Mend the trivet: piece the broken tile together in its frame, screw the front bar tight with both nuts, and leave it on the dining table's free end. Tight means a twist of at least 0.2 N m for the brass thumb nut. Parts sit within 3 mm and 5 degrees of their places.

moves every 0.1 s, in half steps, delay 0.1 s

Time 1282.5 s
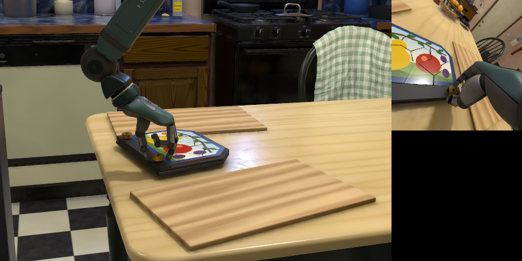C517 R486602532505600503599496489017t515525624i515569625m506543574e500475527

R500500502t500502500i500499500
R500500502500500500500t501507499i501494499m500500498
R500500502t500502500i500498500m500501500
R500500502t500506499i500494499m500500498
Rt501510498i501491498m500500497
R500500502500500500500t501513496i501488496
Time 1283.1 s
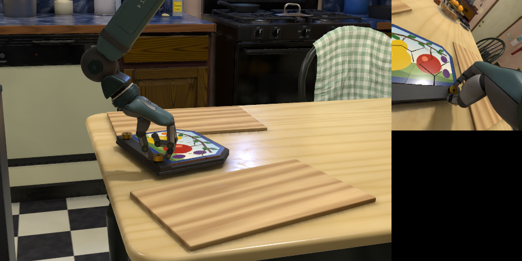C517 R486602533505600503599496490010t515529624i516565625m506544572e500475528

Rm500500497
Rt502514496i502488496m500500497
Ri502488497m500500497
Rm500500497
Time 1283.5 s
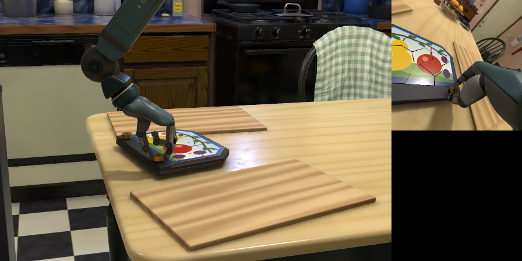C517 R486602533505600503599496490009t515530623i516564624m506544568e500475528

Rt501515496i502486496m500500501
Rt500501499i500499499m500500503
Rt500495500i501505500m500500504
Rt496496500i504504500m500500504
Rt490499500i509501500
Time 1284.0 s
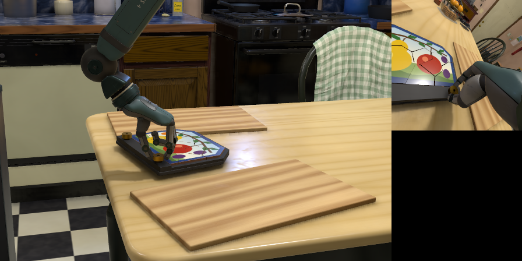C517 R486602533505600503599496490013t514527623i516567624m507544570e500475528

Rt486504500i512495500m500500502
Rt488507500i512493500m500501502
Rt495509500i505492499
Rt505512499i497489497
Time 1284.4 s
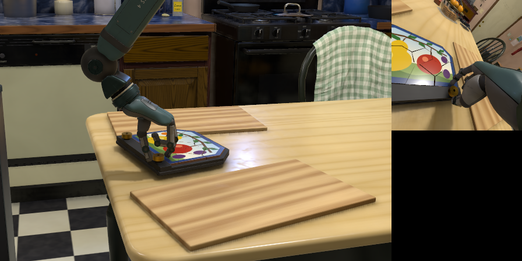C517 R486602533505600503599496490007t500531624i530562625m506544573e500475528

Rt511515498i492485496m500500501
Rt515510499
Ri495490496m500500501
Rt514510498i495490495
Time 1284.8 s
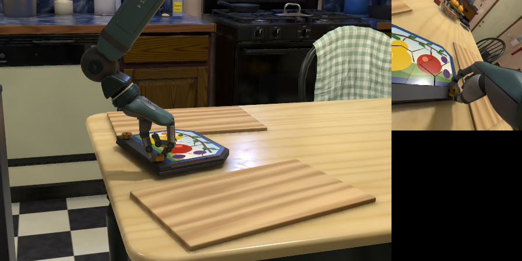C517 R486602533505600503599496490001t502535624i527557624m506544574e500475528

Rt514511497i494490495
Rt515512496i494489495m500500501
Rt516513495i494489494
Ri494488494
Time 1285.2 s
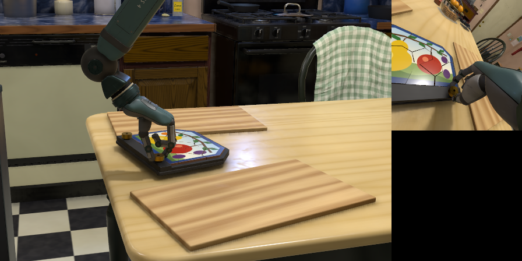C517 R486602533505600503599496490003t504533623i524559624m506544575e500475528

Rt516515494
Ri497486495
Rt511516495i499486495
Rt510510497i499492497
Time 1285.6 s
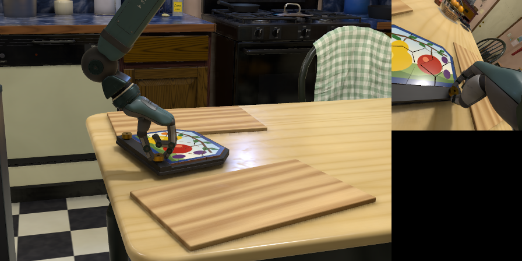C517 R486602533505600503599496490007t507531623i517562624m506544575e500475528

Rt510500500i499501500
Rt510495501i498506500
hold
Rt502498500
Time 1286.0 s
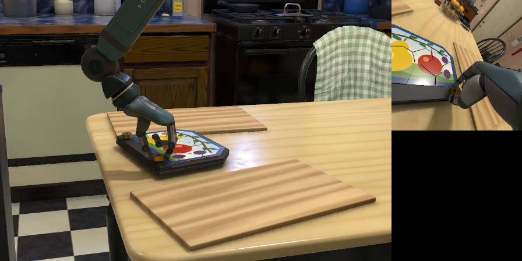C517 R486602533505600503599496490014t515527624i515567624m506544575e500475528

Ri500501500
Rt499499500i501501500
Rt500500501i500500501
Rt500500501m500500499
Rt500500501m500499499
Rt500499500
hold
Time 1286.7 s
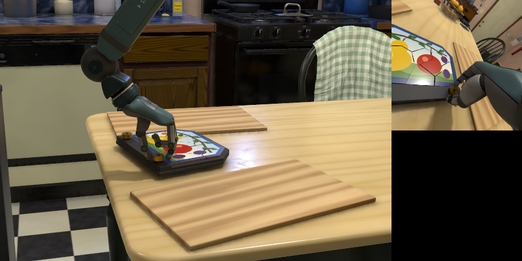C517 R486602533505600503599496490016t516525624i515568625m507543574e500475528

R502500498
hold
Ri500501500
Rt500505500i500496500
hold
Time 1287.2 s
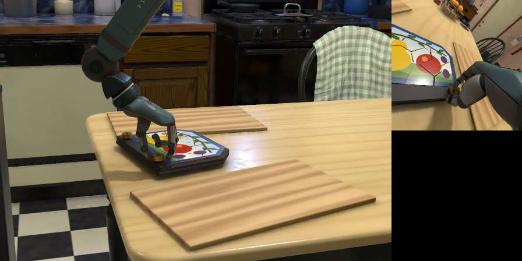C517 R486602533505600503599496490015t516526624i515568625m507543574e500475528

Ri500496500
Rt499499500
Rt500506499i501495499m500500499
Rt501512497i502489497m500500497
Rt501517495i502486495
Rm500500497
Rt501516495i502486495m500500497
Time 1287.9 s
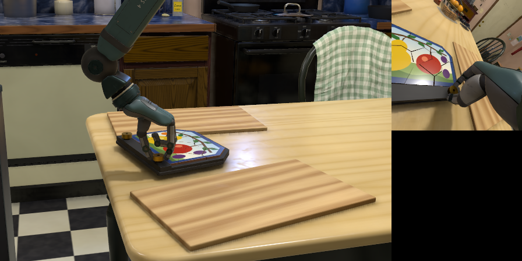C517 R486602533505600503599496490010t516529624i515564625m507544570e500475528

Ri502486496m500500497
Rm500500497
hold
Rt501517495i503483495
Rt500507498i501493498m500500502
Rt500496500i500505500m500500504
Rt498496500i502505500m500500504
Rt493498500i507503500m500500503
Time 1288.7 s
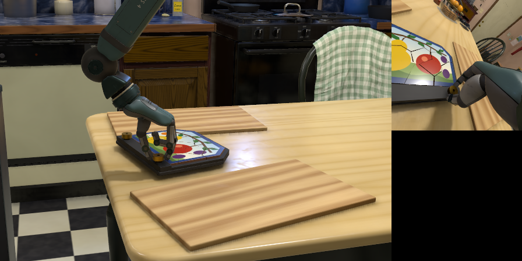C517 R486602533505600503599496490015t516526624i516567625m507543571e500475528

Rt487502500i512498500m500500502
Rt485506500i513494500m500501502
Rt491508500i509493500
Rt500511499i500490498m500500502
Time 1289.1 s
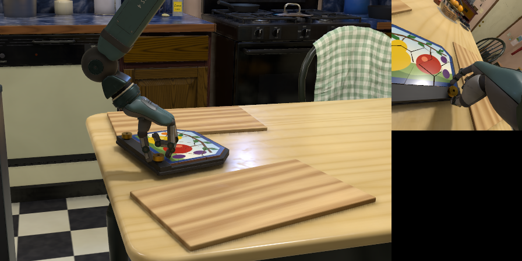C517 R486602533505600503599496490009t500530624i531563625m507544573e500475528

Rt509514498i494486496
Rt512516497i492484495
Rt514511499i494488496
Rt514511498i494489495
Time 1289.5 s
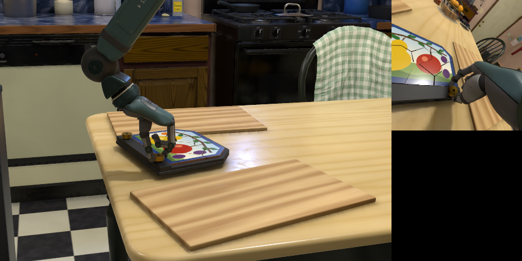C517 R486602533505600503599496490002t503534624i528558625m507544575e500475528

Ri493489495m500501501
Rt514513496
Ri493488494
Rt514514495
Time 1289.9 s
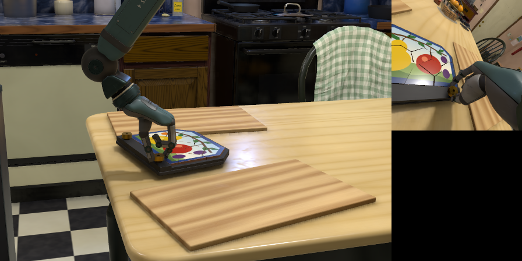C517 R486602533505600503599496490005t506532624i524560625m507544576e500475528

Rt514515495i495487495
Rt514516495
R500498498t514517495i498486495
Rt509497500i496503500
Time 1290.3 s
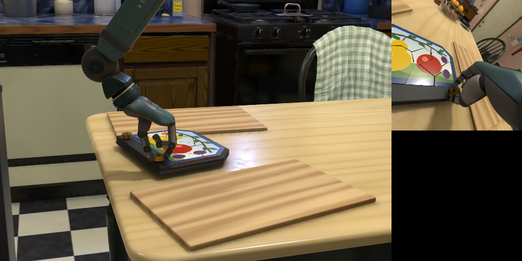C517 R486602533505600503599496490008t507531624i518562625m507545576e500475528

Rt509494500i497506500
Rt507495500i498506500
Rt498498500i504503500
Rt490502500i510499500
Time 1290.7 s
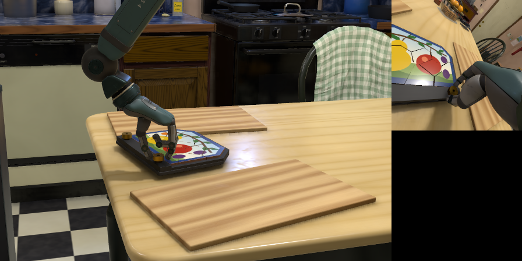C517 R486602533505600503599496490017t514525624i516568625m507545576e500475528

Rt486505500i514495500
Rt488507500i512494500
Rt497509500i504492499
Rt506513499i496488497
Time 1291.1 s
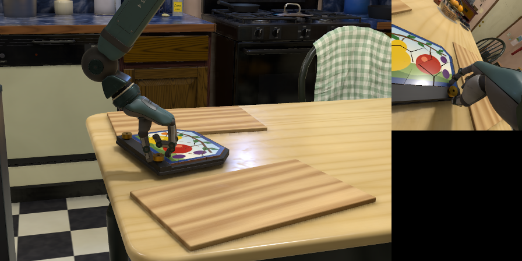C517 R486602533505600503599496490007t500531624i531561625m507545576e500475528

Rt512516498i492484495
Rt514511498i493488496
hold
Rt513511498
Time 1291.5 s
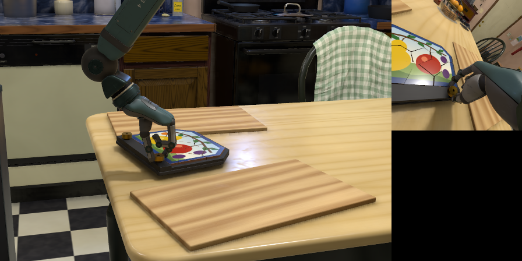C517 R486602533505600503599496490004t504533625i527559625m507545576e500475528

Ri495488495
Rt513513497i495488495
Ri494488495
Rt513514496
hold
Ri497488495
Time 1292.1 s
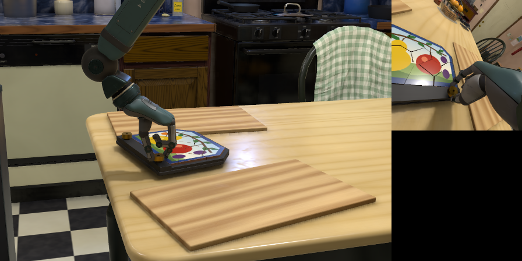C517 R486602533505600503599496490006t506531624i523560625m507545576e500475528

Rt503499500i499503500
Rt502496500i500506500
Rt501495500i501506500
Rt499497500i503504500
Rt496500500i505500500
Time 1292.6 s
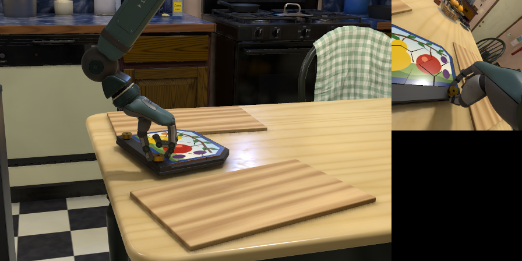C517 R486602533505600503599496490013t507527624i523566625m507545576e500475528

Rt494503500i507497500
Rt493505500i506495500
Rt497506500i502494500
Rt504510499i497490498
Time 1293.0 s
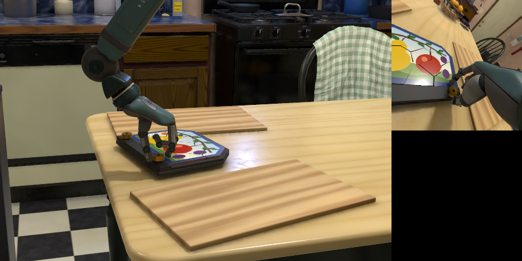C517 R486602533505600503599496490009t500530624i531563625m507545576e500475528

Rt511515498i493486496
Rt512516497i492485495
R500500500t514510499i494489496
hold
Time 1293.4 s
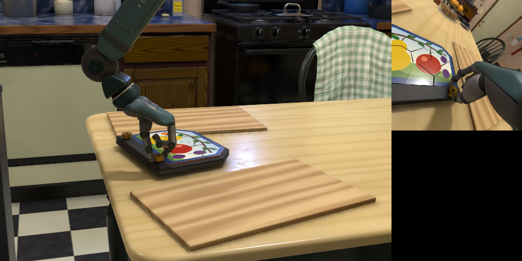C517 R486602533505600503599496490003t503533625i528558625m507545576e500475528

Ri495489495
hold
Rt513512497
Ri495488495
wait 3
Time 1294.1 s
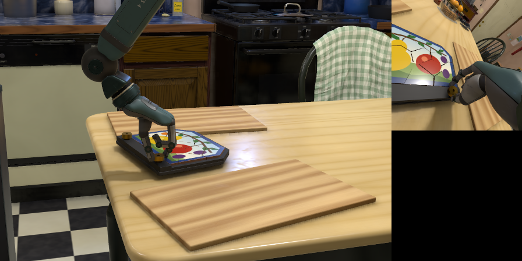C517 R486602533505600503599496490005t505532624i526559625m507545576e500475528

Rt506512497i496490496
Rt500503499i500499499
Rt497497500i503505500
Rt499496500i502505500
Rt504495500i497506500
Rt509495500i491505500
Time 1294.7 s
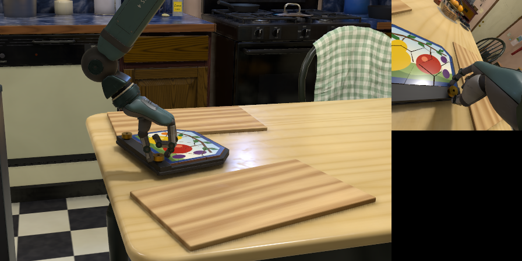C517 R486602533505600503599496490011t504528624i527565625m507545576e500475528

Rt512496500i489504500
Rt499500500i501500500
Rt500500501i499501500m500499499
Rt503499500i497501500m499499499
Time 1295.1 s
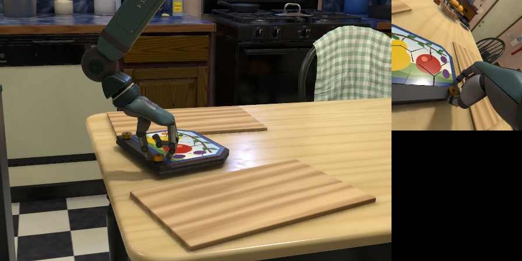C517 R486602533505600503599496490015t510526624i521568625m507544576e500475528

Ri494501501
R500500500502502500500
R500500498506508497500t501500500
R498500498512518497500
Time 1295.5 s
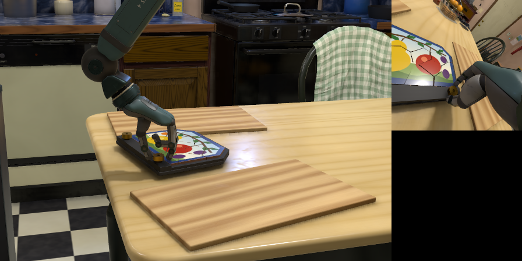C517 R486602533505600505599495487017t515525624i516569626m506544575e500475527

R498500496522530496500
R498500496523534493500
R498500496519526494500
R498500498510514497500t500505500i499493499
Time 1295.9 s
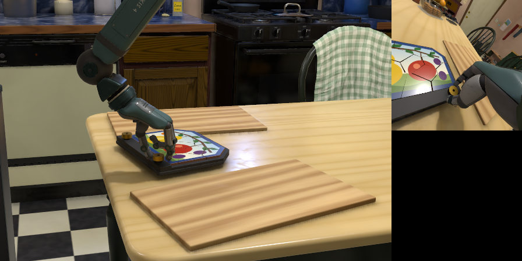C517 R486602533512598518594495466017t515525624i516569626m506544575e499478525

hold
Rt500505500i500494500
R500500500500500500500t500501500i500498500
Rt501507498i502492498m500500498
Rt501513496i502487495m500500497
Rt501516495i502485494m500500497
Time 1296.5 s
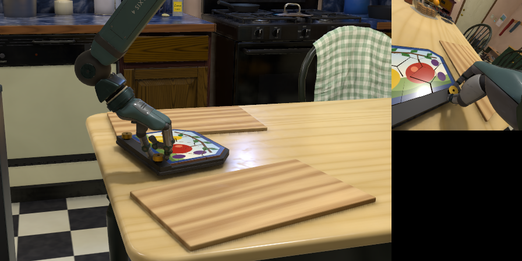C517 R486602532512597519593495464009t515529624i515563625m506544572e499478525

Rt501516495i502484495m500500497
Rm500500497
Rm500500497
Rm500500497
Rt501510497i502490497m500500502
Rt500497500i500503500m500500504
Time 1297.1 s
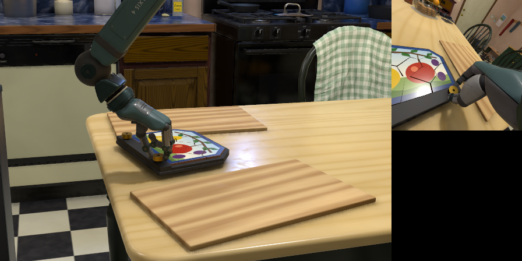C517 R486602533512597519593495464009t515530624i515563625m506544568e499478525

Rt499496500i501505500m500500505
Rt494497500i506503500
Rt488501500i511499500m500501503
Rt486505500i513495500
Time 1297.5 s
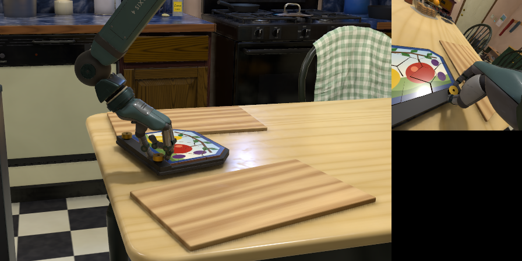C517 R486602533512597519593495464014t511526624i520567625m506544573e499478525

Rt490508500i509493500m500501502
Rt499510500i502491499
Rt508514499i495487497m500500501
Rt512515497i492484494m500500501
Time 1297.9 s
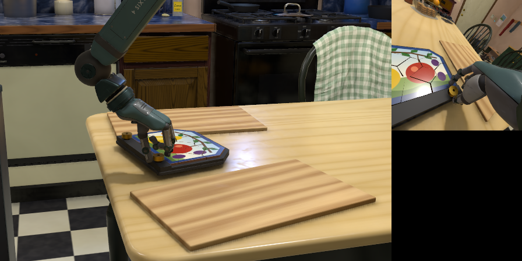C517 R486602533512597519593495464002t501534624i530558625m506545576e499478525

Rt514510499i493488496
Rt514510498m500500501
Ri494488495
Rt514512496i494488494
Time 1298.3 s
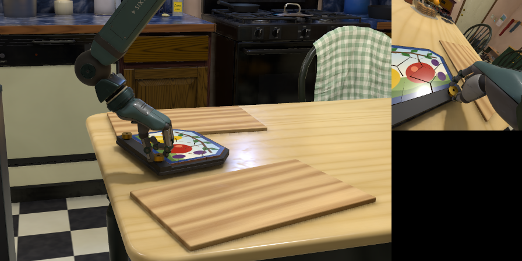C517 R486602533512597519593495464002t503534624i526559626m506545577e499478525

Rt515512496i494487494
R500500498t516513495i495487494
Rt516514495i495486494
Rm500500501
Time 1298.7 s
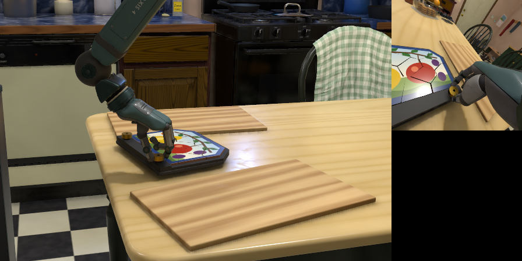C517 R486602533512597519593495464005t504533623i522561625m506545577e499478525

Rt516515496
Rt511497501i496502500
Rt511495501i497505500
Rt509495501i498505500
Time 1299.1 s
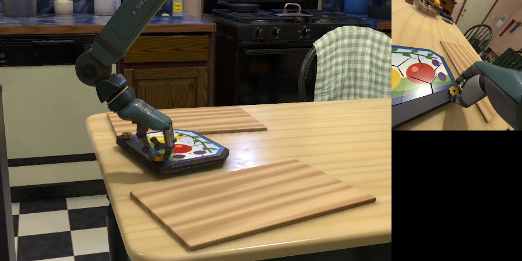C517 R486602533512597519593495465011t508529624i516565626m506545578e499478525

Rt500498500i503502500
Rt492501500i509500500
Rt487505500i513496500
Rt488507500i512494500
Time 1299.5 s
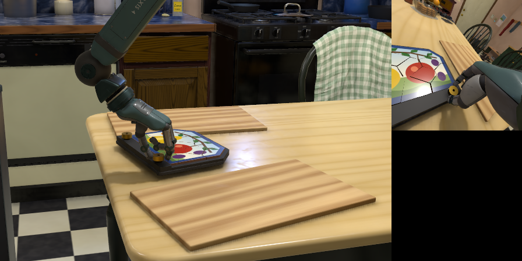C517 R486602532512597519593495464014t508526624i522567626m506545578e499478525

Rt495508500i505492499
Rt504512499i497488497
Rt511515498i492484496
Rt515511499i493487496
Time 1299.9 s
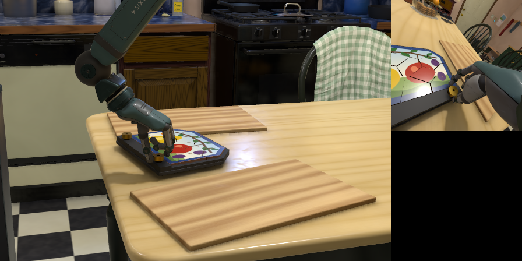C517 R486602532512597519593495464002t501534624i529558625m506545578e499478525

Ri494488496
Rt513511498
Ri495488495
Rt513512497i494488495
Rt514512496i494487494
Ri495487494
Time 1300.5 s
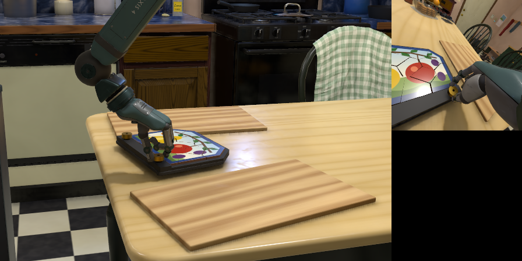C517 R486602532512597519593495464004t503534624i525559626m506545578e499478525

Rt515513496i496487494
Rt514514496
Rt505498501i498502500
Rt504496501i500504500
Rt503494501i501505500
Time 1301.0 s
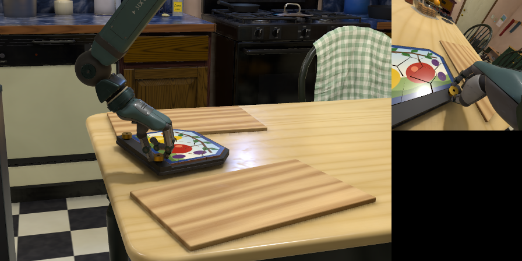C517 R486602533512597519593495464008t505531624i522563626m506545578e499478525

Rt500497500i502503500
Rt496500500i504500500
Rt493503500i506497500
Rt493505500i507495500
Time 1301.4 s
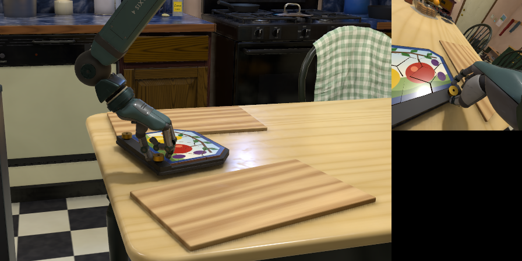C517 R486602532512597519593495464013t505528624i525566626m506545578e499478525

Rt496506500i504494500
Rt503509499i498491498
Rt510514498i493486496
Rt513515497i492485494
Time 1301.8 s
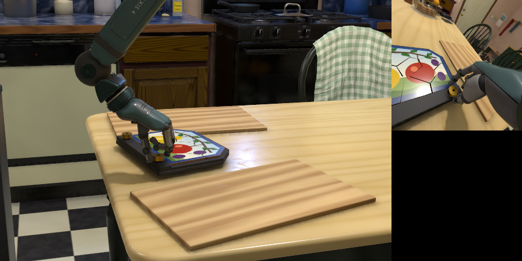C517 R486602532512597519593495464002t501535624i529558625m506545578e499478525

Rt514510499i494488496
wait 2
Rt513511498i495488495
Ri494488495
hold
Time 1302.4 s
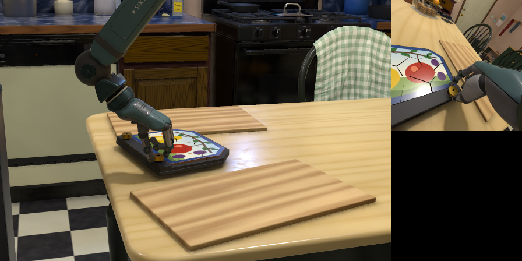C517 R486602532512597519593495464003t503534624i526559626m506545578e499478525

Rt513512497
Rt514512497
hold
Rt501499500i501501500
Rt499496500i503504499
Rt499496500
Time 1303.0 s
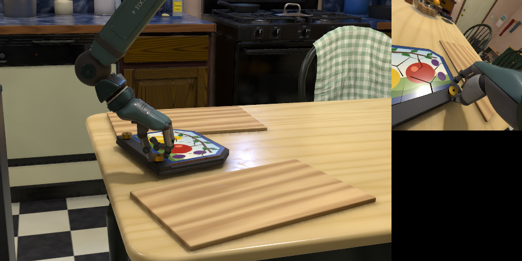C517 R486602533512597519593495464007t503532624i526561626m506545578e499478525

Rt498498500i503502500
Rt497501500i503500500
Rt496503500i503498500
Rt497503500i502497500
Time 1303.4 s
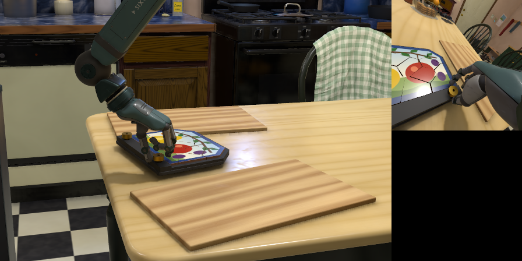C517 R486602532512597519593495464008t500531624i530563625m506545578e499478525

Rt502506500i499494499
Rt508511499i494489497
Rt513515498i492485495
Rt515511499i493488496
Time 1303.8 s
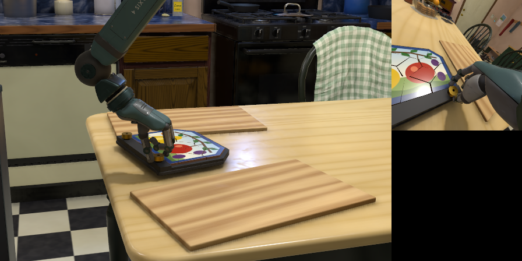C517 R486602532512597519593495464002t502535624i528558625m506545578e499478525

Rt514510499
Ri495488496
Ri496488496
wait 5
Rt510514497i495486495
Rt505508498i498492497
Rt499500499i502500499
Rt497497500i503503500
Rt500496500i500505500
